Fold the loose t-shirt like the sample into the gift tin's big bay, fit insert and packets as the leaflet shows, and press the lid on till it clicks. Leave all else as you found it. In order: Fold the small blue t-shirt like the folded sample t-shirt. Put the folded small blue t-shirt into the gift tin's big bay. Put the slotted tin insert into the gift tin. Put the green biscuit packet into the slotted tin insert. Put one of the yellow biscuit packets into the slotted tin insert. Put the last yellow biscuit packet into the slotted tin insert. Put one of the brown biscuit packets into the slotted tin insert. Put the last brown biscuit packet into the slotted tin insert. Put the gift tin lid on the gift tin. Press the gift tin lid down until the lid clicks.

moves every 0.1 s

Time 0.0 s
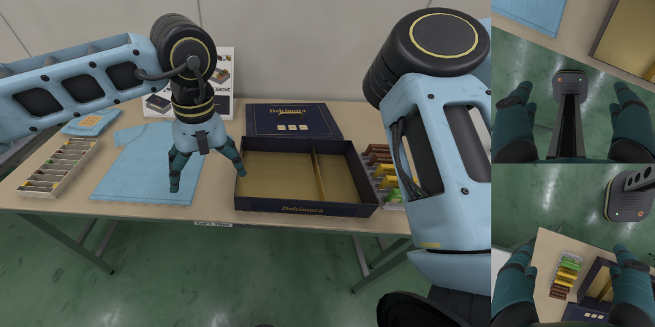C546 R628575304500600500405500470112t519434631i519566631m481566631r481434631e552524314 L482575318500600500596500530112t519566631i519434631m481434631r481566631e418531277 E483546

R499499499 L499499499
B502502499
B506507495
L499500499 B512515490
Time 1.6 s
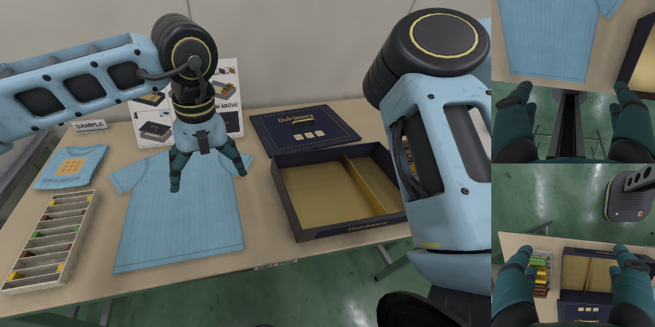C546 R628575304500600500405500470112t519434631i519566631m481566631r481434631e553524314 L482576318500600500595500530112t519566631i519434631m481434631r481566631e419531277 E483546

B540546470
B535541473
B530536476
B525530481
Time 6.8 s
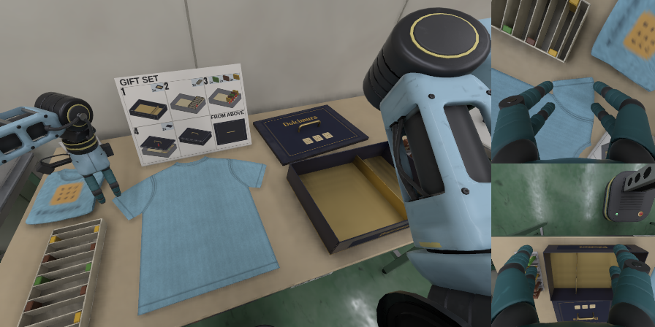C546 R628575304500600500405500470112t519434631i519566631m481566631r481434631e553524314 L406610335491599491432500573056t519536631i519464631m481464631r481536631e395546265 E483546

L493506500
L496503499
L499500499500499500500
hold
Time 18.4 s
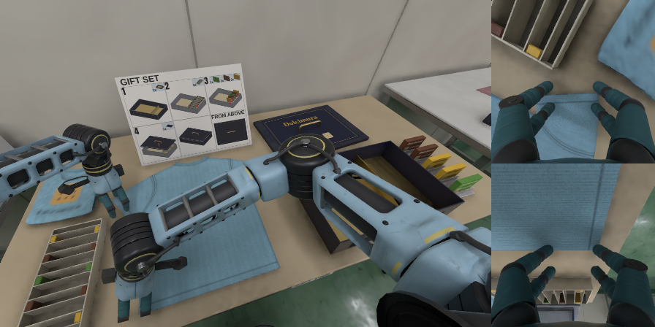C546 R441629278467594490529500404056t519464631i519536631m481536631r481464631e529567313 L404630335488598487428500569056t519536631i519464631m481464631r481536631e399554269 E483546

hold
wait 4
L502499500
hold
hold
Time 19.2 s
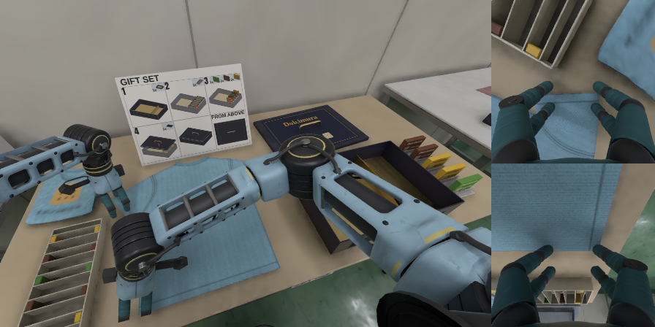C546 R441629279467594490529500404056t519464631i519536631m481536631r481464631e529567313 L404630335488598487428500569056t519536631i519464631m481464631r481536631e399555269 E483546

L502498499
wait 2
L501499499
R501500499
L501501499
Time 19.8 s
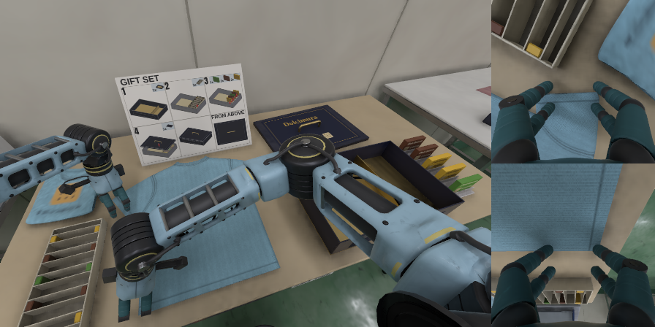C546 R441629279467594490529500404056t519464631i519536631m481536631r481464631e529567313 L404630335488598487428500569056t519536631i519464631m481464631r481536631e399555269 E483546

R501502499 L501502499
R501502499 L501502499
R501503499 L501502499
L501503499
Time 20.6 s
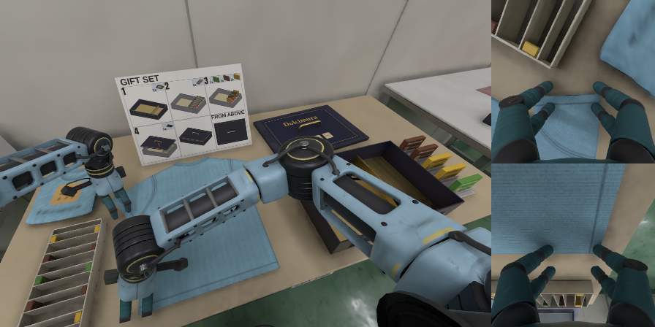C546 R441631278467594490529500404056t519464631i519536631m481536631r481464631e529568313 L404632335488598487428500569056t519536631i519464631m481464631r481536631e400556269 E483546

R502502499 L501503499
R502503499 L501503499
hold
hold
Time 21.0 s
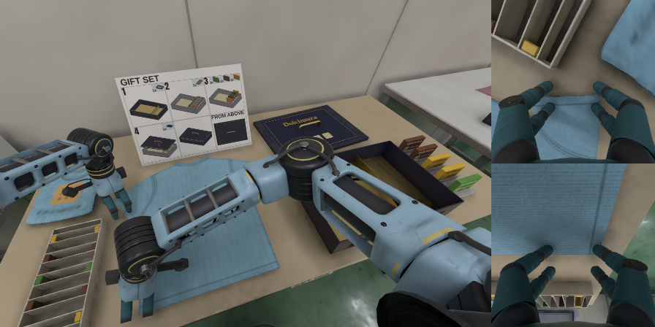C546 R441632279467594491529501404056t518464631i519535631m481536631r481464631e529568313 L404633335488599488428500569056t519536631i519464631m481464631r481536631e399556270 E483546

hold
hold
Ri500501501 L501502499
hold
Ri500502501 Lr500499501
hold
Lm500500501
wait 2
R500502500t500505500i500493500m500493500r500507500 L501502499t500497499i500505499m500505499r500495499
R500502501t500514498i500479496m500479496r500521496 Lt500489498i500517497m500517497r500483497
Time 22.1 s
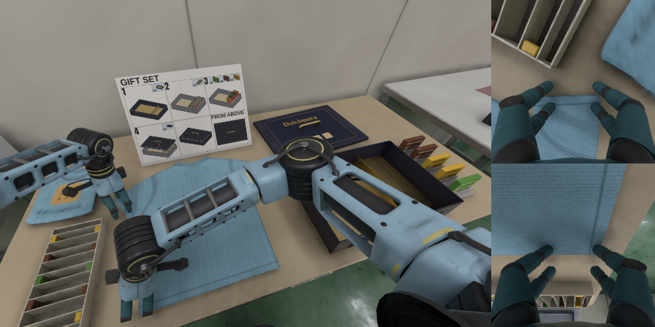C546 R441632279467594490529500404053t518465631i519535631m481533631r481466631e529568313 L404633336488599488428500569053t519535631i519465631m481465631r481535631e399556270 E483546

R500502502t500525494i500463488m500464489r500536489 Lt500495500i500505500m500505500r500495500
R500502503t500532488i500455478m500456479r500544479 Lt500490499i500514498m500515498r500485498
R500501502t500525491i500467484m500469485r500532485 L501501498t500501501i500499501m500499501r500501501
R500500502t500511497i500488496m500488496r500512496 Lt500500501i500498501
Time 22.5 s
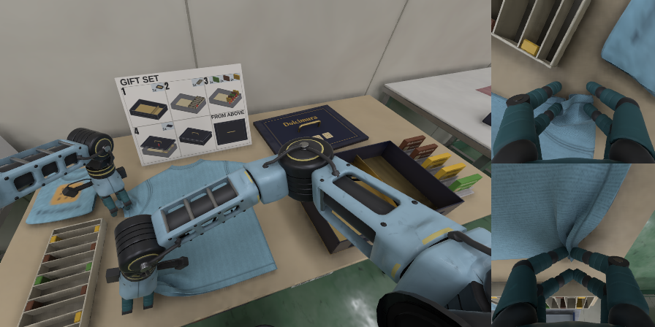C546 R441632280467594490529500404000t518487626i519504622m481505623r481495623e529568313 L404633335488599488428500569035t519527631i519476630m481475630r481525630e400556269 E483546

R500500502t500508499i500493499m500492498r500508498 Lt500499501i500500501m500501501r500500501
R500500502t500500502i500504504m500503503r500497503 L501502498t500493499i500508499m500508499r500492499
R500500502t500493503i500515506m500513505r500487505 Lt500495499i500506499m500505500r500495500
R500500502t500490504i500518507m500517506r500483506 L501502498t500485495i500521493m500522493r500479493
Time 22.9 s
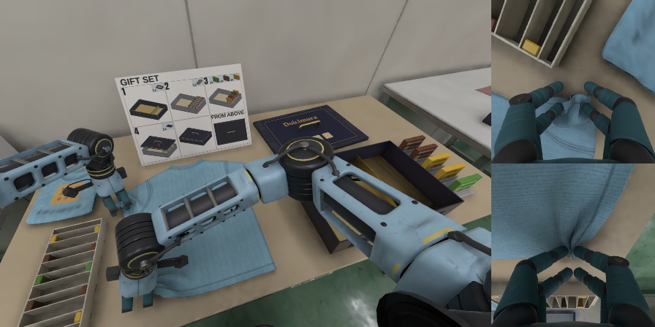C546 R440632280467594490529500404006t518486628i519508626m481508627r481492627e529568313 L404633335488599488428500569028t519523631i519479630m481477630r481521630e399556269 E483546

R500501503t500492503m500512504r500488504 Lt500499500i500501500m500501500r500500501
R500502503t500493503i500512504 Lt500491497i500513496m500513496r500488496
R500503503t500501500i500497500m500495499r500505499 L501500499t500502502i500494503m500495503r500506503
R500503502t500511496i500482494m500481493r500519493 L502501499t500496499i500507499m500507499r500494499
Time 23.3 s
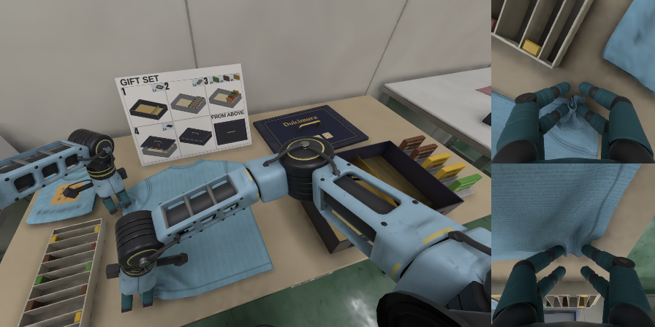C546 R440632281467594490529501404022t518481631i519519631m481518630r481482630e529568313 L404633335488599488428500569013t519516629i519487628m481487628r481513628e399556269 E483546

R500503502t501522490i500467483m500467483r500533483 L502501499t500501502i500496503m500497503r500504503
R500502502t501528485i500460473m500462474r500539474 Lt500496499i500507498m500506498r500494498
R500501502t500523488i500469478m500470479r500530479 Lt500489496i500517493m500517493r500483493
R500501503 L501502498t500498501i500499502m500499502r500501502
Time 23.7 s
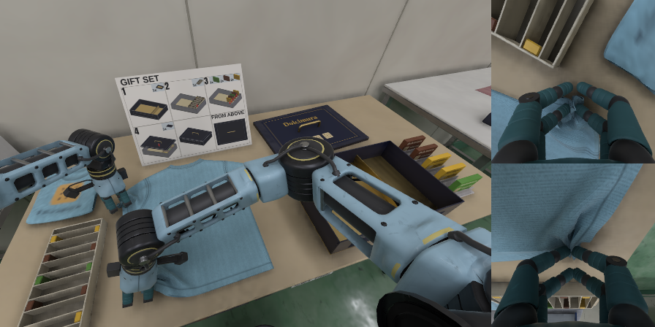C546 R440632282467594490529500404000t519489627i519505626m481505626r481495626e529568313 L405633335488599488428500569004t519512629i519492628m481490628r481510628e399556269 E483546

Rt500522488 Li500497503m500494503r500507503
R500502503t500523487m500471478r500530478 Lt500502504r500507503
Ri500470478m500470478 L501502499t500499501i500500502m500494502
R500502503 Lt500496501i500503501
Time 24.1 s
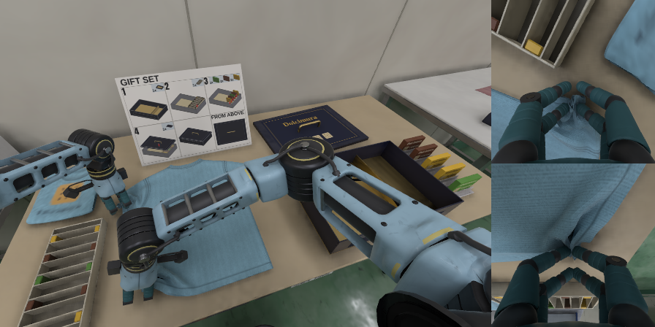C546 R440632283467594490529500404000t518490628i519506626m481505627r481495627e529568313 L405633335488599488428500569005t519512631i519490631m481487630r481513629e399556269 E483546

R500502503r500530477 Lt500495500
Rm500470477 Lt500495500i500504500
Lt500494499i500505500
Lt500494500i500505500
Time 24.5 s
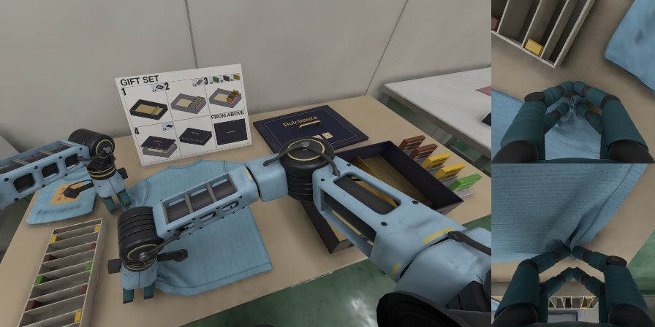C546 R439632284467594490529500404000t518490628i519506626m481505627r481495627e529568313 L405633335488599488428500569000t519507631i519493632m481487630r481513629e399556269 E483546

Li500506500
Lt500494499i500507499
Lt500491495i500514493m500509497r500492497
Lt500481488i500529481m500524489r500476489
Lt500472480i500541466m500536476r500464476
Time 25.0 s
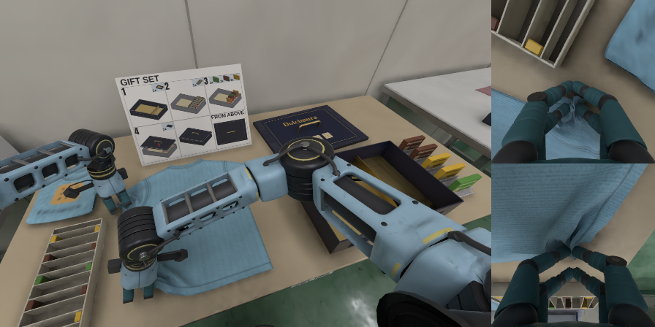C546 R439632284467594491529501404000t518490628i519506626m481505627r481495627e529568313 L405633335488599488428500569000t519505632i519494633m481489629r481511629e399556270 E483546

Lt500470478i500543461m500536473r500464473
Lm500536473
L501501499
R501500500 L502498499500501501500
R502499500 L504495499500502501500
R503497500499500501500 L506490500500503501500
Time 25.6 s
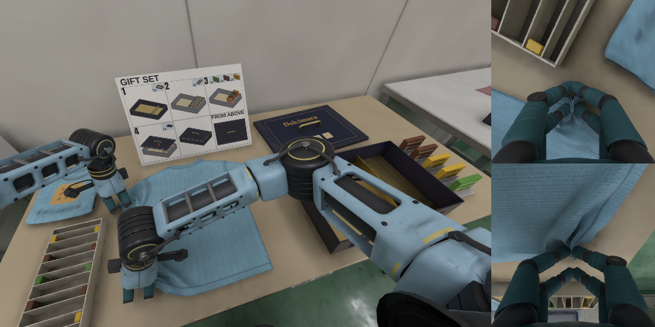C546 R440632283467594490529500404000t518490628i519505626m481505627r481495627e529568313 L406632334487598488429500570000t519503630i519495632m481491629r481508628e399556269 E483546

R504494500 L508486501500504501500
R505492500 L510483502501505501500
R506491500500500501500 L512482502501506501500
R506491500500500502500 L513481503501506501500
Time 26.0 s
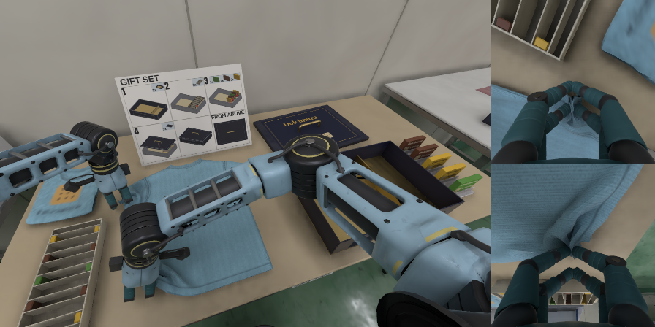C546 R441630284466594490529500404000t518489628i519505626m481505627r481495627e531567314 L409627335486598490433498574000t519503630i519495632m481491629r481508628e399553269 E483546

R507491500 L515480503501507502500
R508490500499500502500 L519480504501509502500
R510489501499500502500 L522480505502510502500
R511490501499500502500 L525480506502512502500
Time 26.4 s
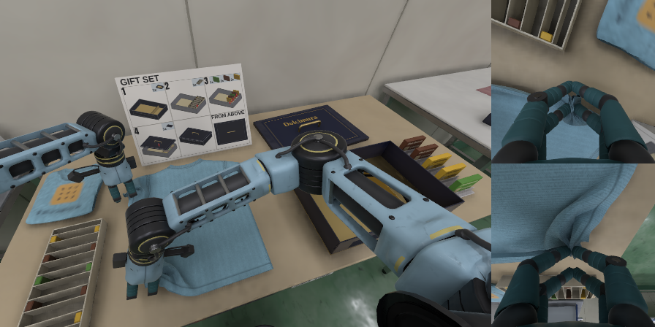C546 R443627284464593489529500404000t518489628i519505626m481505627r481495627e534566315 L414622337483598492440496580000t519503630i519495632m481491629r481508628e400550270 E483546

R512490501499500502500 L528481507502513503500
R513491501499500502500 L530482508502514503500
R514492501499500503500 L532484509502515503500
R515493501499499503500 L534487509502516503500
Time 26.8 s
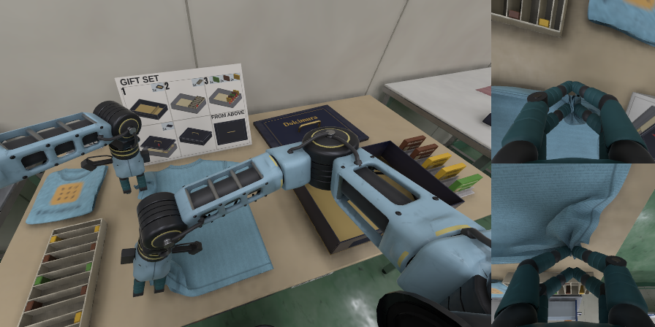C546 R448624284461591488529500404000t518489628i519505626m481505627r481495627e539565317 L424615340479598498455492589000t519503630i519495632m481491628r481508628e404547272 E483546

R516495502499500503500 L535490509503517503500
R516497502499500503500 L536495509503517504500
R515498501499500503500 L536499509503517504500
R515500501499500503500 L536502509503517503500
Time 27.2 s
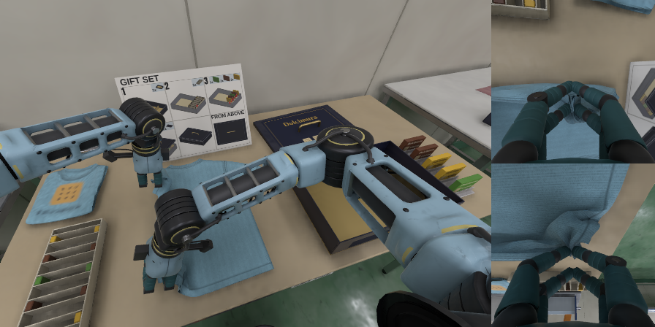C546 R452623285458590487529500404000t518489628i519505626m481505627r481495627e546566318 L435614344475597506474487596000t519503630i519495632m481491628r481508628e409545276 E483546

R514500501 L535503509503517503500
R514501501499500502500 L533505509503516503500
R513502501499500502500 L531508508503514503500
R512504501499499502500 L528511507502513502500
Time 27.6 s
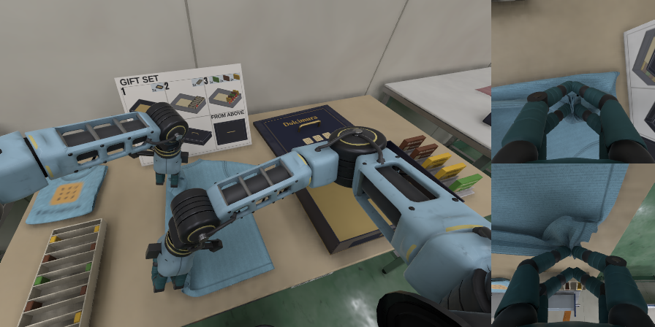C546 R457623286455588486529500404000t518489628i519505626m481505627r481495627e552566319 L446616347473595513492484598000t519503630i519495632m481491628r481508628e416546279 E483546

R511506501499500502500 L526513506502512502500
R509507501499500502500 L522515506502511502500
R508507500 L519515504502510502500
R507506500500500501500 L516515504502508501500
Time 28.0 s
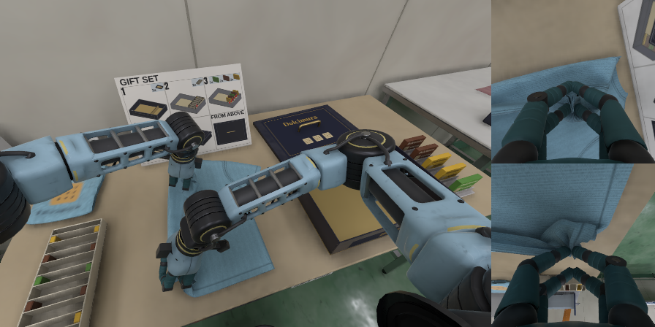C546 R459625286454587485529499404000t518489628i519505626m481505627r481495627e556568318 L453620349473595518503483598000t519503630i519495632m481491628r481508628e421549281 E483546

R506506500500500501500 L514515503501507501500
R505506500 L511514502501505501500
R504506500500500501500 L509513501501505501500
R503505499 L507511501501504501500
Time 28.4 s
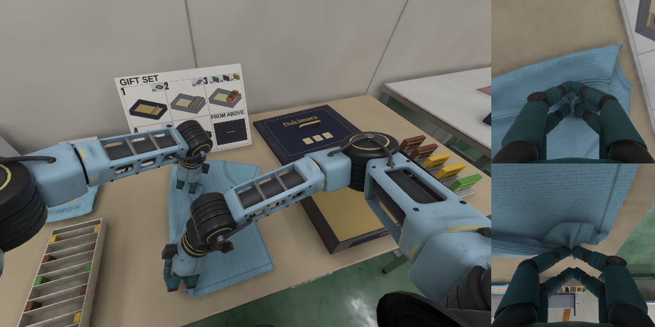C546 R461627287453587485529500404000t518489628i519505626m481505627r481495627e559569318 L457625350473594521510482598000t519503630i519495632m481491628r481508628e425552283 E483546

R502504499500500501500 L506510500501504500500
R501503499 L504507500
L501503499501501500500
hold
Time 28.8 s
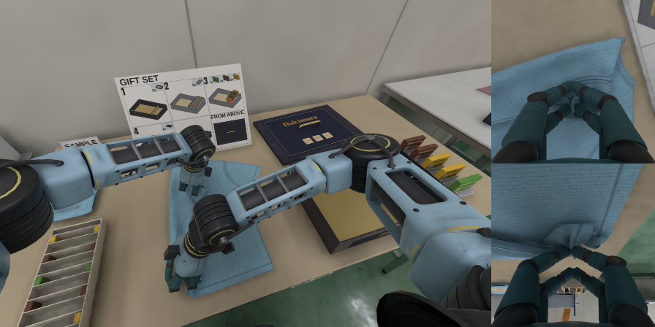C546 R461628287452586485529500404000t518489628i519505626m481505627r481495627e560570318 L458628351473594522513481597000t519503630i519495632m481491628r481508628e426553283 E483546

hold
L500499499
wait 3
R499500498 L499500499
hold
hold
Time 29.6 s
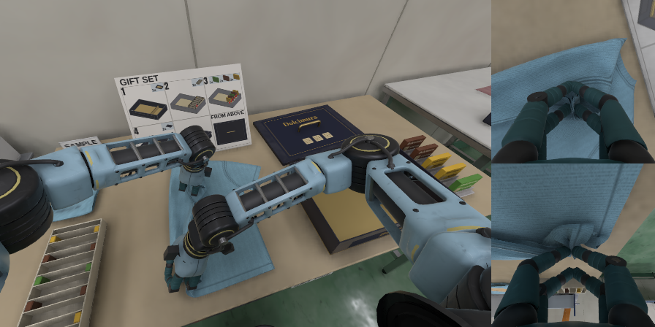C546 R461628286452587485529500404000t518489628i519505626m481505627r481495627e559570318 L458628351473594522513481597000t519503630i519495632m481491628r481508628e426553283 E483546

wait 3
R500498499500500501500 L500495499500499501500
R500495499499500502500 L500491499500498503500
R500492499499500503500 L499486499501497505500
R500491499499500504500 L498483499501496506500
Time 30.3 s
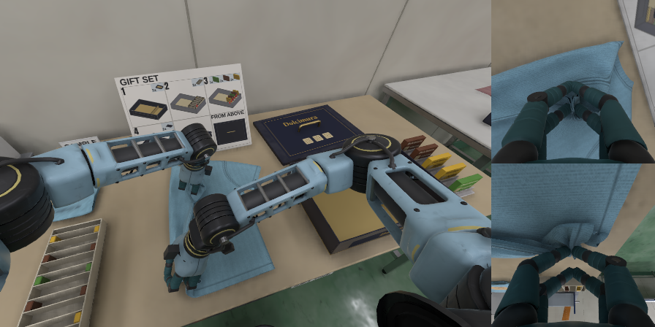C546 R461628286451586485529500404000t518489628i519505626m481505627r481495627e560570318 L458626351471593522512481597000t519503630i519495632m481491628r481508628e427552283 E483546

R499490498499500505500e506497500 L497482498501495507500
R498490498498500506500 L495482498501494508500
R497490498498500506500 L492484498501494508500
R497491498498500506500 L490486498501494509500
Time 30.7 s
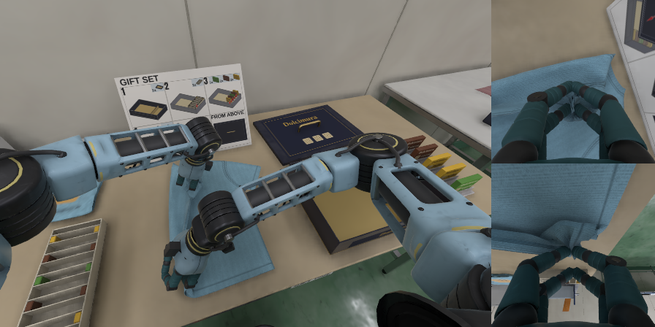C546 R460624286445582483529500404000t518489628i519505626m481505627r481495627e563569318 L456620351461590521507481598000t519503630i519495632m481491628r481508628e429549284 E483546

R496492497498500505500 L489490498501494508500
R495494497499499504500 L488494497501495507500
R492495496 L484497496
R489496495 L480499496
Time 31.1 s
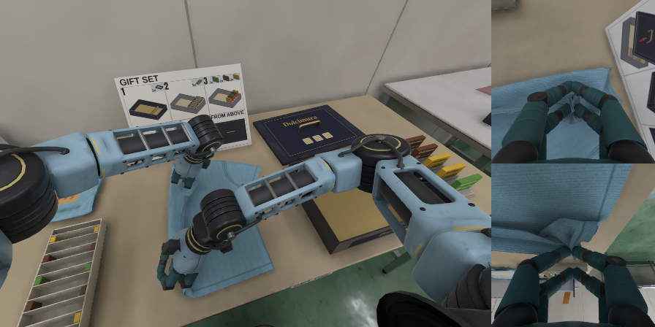C546 R459622286442579482530500404000t518489628i519505626m481505627r481495627e563570317 L452617350453586519503480598000t519503630i519495632m481491628r481508628e430548284 E483546

R488497495500500501500 L479499496500499501500
R489498496 L481499496
R493498497 L488499497
hold
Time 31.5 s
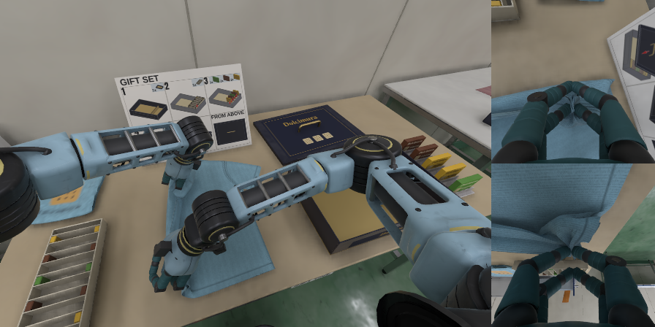C546 R455621285441579482530500405000t518489628i519505626m481505627r481495627e560570318 L446617349452586519502480598000t519503630i519495632m481491628r481508628e425547283 E483546

hold
hold
hold
R500500500 L500496498500499502500
R499499501499500501500 L499493498501497504500
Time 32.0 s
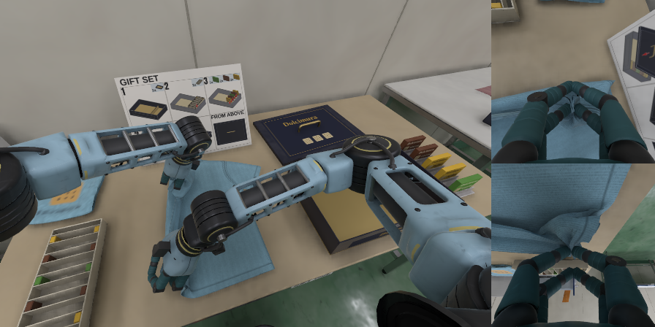C546 R455621284441579482530500404000t518489628i519505626m481505627r481495627e560570318 L445617349452586518502480598000t519503630i519495632m481491628r481508628e425547283 E483546

R497499503499500502500 L498488499501495507500
R496498504499500503500 L495485499502493509500
R495498505499501504500 L493483498502492510500
R493497505499501504500 L490482497502491511500
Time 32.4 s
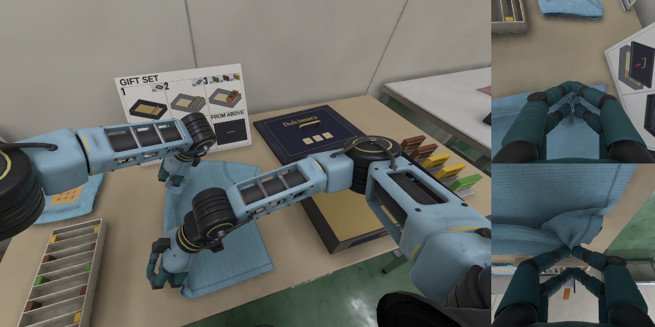C546 R454620286439577481530500404000t518489628i519505626m481505627r481495627e560571317 L444613349443581516497478598000t519503630i519495632m481491628r481508628e428545283 E483546

R492498505 L487481497502490512500
R491498505500500503500 L484481497502491512500
R491498504 L479482496502493509500
R491498504 L477483495501496506500
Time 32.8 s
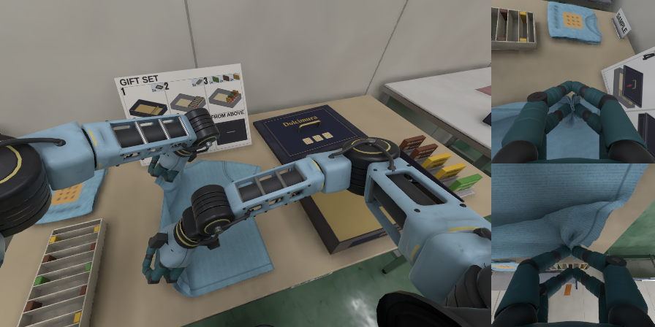C546 R451620288436574480529500404000t518489628i519505626m481505627r481495627e559571317 L439607348432573512490475596000t519503630i519495632m481491628r481508628e431544283 E483546

R492498502 L475486495
R493498502 L476488496e486489495
R495499501 L484493497
hold
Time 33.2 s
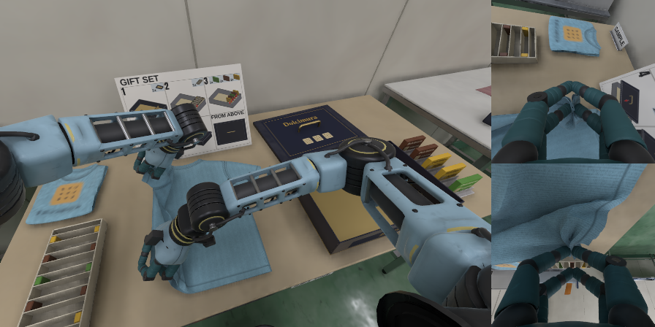C546 R449619289436574480529500404000t518489628i519505626m481505627r481495627e558571317 L432603347430571511489475596000t519503630i519495632m481491628r481508628e426540282 E483546

L498498499
hold
hold
hold
hold
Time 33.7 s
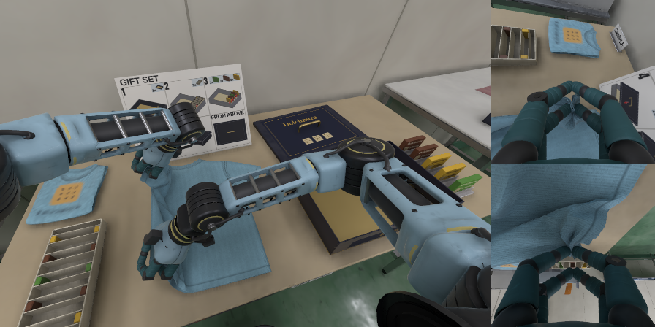C546 R448619289436574481529500404000t518489628i519505626m481505627r481495627e558571317 L430602347430571511489475596000t519503630i519495632m481491628r481508628e426540282 E483546

hold
R499501498 L497502497
R496502497 L494505497
R494503496 L490508496
R493504495 L488510496
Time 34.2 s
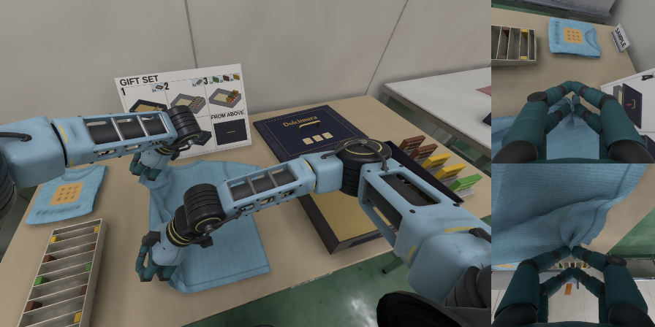C546 R447620289436574481529500404000t518489628i519505626m481505627r481495627e556572317 L429604347430571511489475596000t519503630i519495632m481491628r481508628e425540282 E483546

R493505495e491500500 L488512495
R493505495 L489513495
R495505496500500500500 L492514496
R497504497 L495515498501500499500
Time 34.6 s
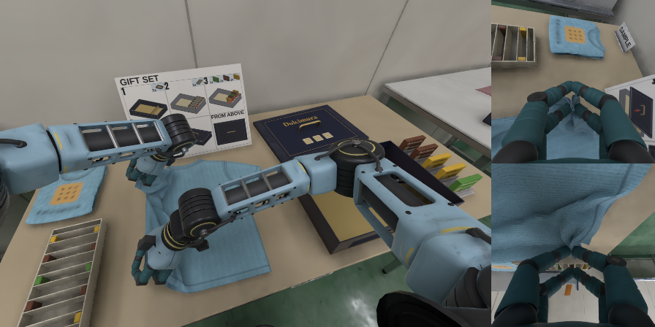C546 R445622287436574480529500404000t518489628i519505626m481505627r481495627e554572317 L425609345430571511489475596000t519503630i519495632m481491628r481508628e422542281 E483546

R500504498 L500516499
R501504498 L503517500
R502504498 L507517501
R503503499 L510516502500500501500
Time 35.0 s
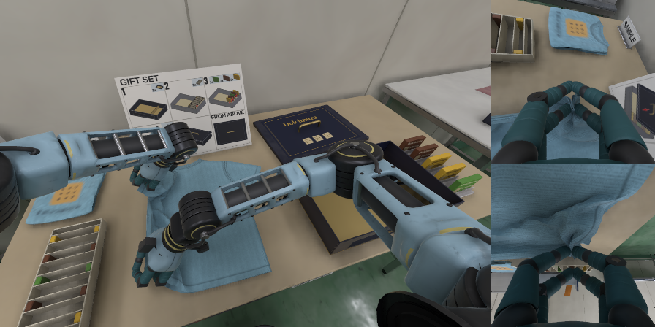C546 R445623287436574480529500404000t518489628i519505626m481505627r481495627e553573317 L426615346431571511489475596000t519503630i519495632m481491628r481508628e423545282 E483546

R506502499 L515514503500499504500
R509500500499500501500 L518512504499498507500
R512500501499500502500 L523510506499498509500
R514499502 L526508506499498509500
